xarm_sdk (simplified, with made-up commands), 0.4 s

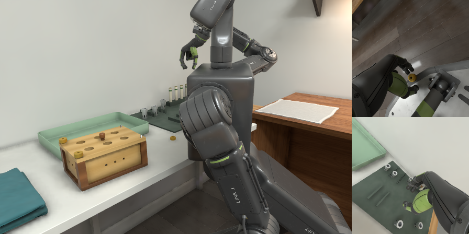R 198 -485 1034, 0 0 -100, 94 -35 0, 33, tips 15 23 125, 24 70 126, 6 70 126, -10 40 66, -22 39 59. L 91 234 261, -10 -22 -97, -38 -89 25, 39, tips 15 -20 124, 23 -74 126, 6 -74 125, -10 -40 66, -22 -39 60. Base. Camera -26 768 1192, 22 -92 -31, -97 -22 -3
right.set_servo_cartesian([197.8, -484.7, 1033.5, -179.9, -0.2, 69.4])
right.set_gripper_position(289)
right.move_thumb(15.1, 22.7, 124.5)
right.move_index(23.9, 70.4, 125.9)
right.move_middle(6.3, 70.5, 125.6)
right.move_ring(-9.8, 40.3, 66.4)
right.move_little(-21.6, 39.1, 59.5)
left.set_servo_cartesian([90.9, 233.6, 261.4, 165.8, 0.2, -23.2])
left.set_gripper_position(350)
left.move_thumb(15.4, -19.8, 124.1)
left.move_index(23.5, -74.3, 125.6)
left.move_middle(6.1, -74.2, 125.2)
left.move_ring(-10.0, -40.2, 65.9)
left.move_little(-21.6, -39.3, 59.7)
base.move(0.0, 0.0, 0.0)

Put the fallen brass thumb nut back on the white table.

right.set_servo_cartesian([197.8, -484.8, 1033.5, -179.9, -0.1, 69.4])
right.set_gripper_position(290)
right.move_thumb(15.2, 22.6, 124.5)
right.move_ring(-9.8, 40.3, 66.5)
right.move_little(-21.4, 39.1, 59.5)
left.set_servo_cartesian([90.4, 233.3, 258.9, 165.8, 0.2, -23.2])
left.set_gripper_position(290)
left.move_thumb(15.4, -24.7, 124.1)
left.move_index(23.5, -68.3, 125.6)
left.move_middle(6.1, -69.2, 125.2)
left.move_ring(-10.1, -40.4, 65.5)
left.move_little(-21.5, -39.3, 59.8)
base.move(0.0, -0.1, 0.0)
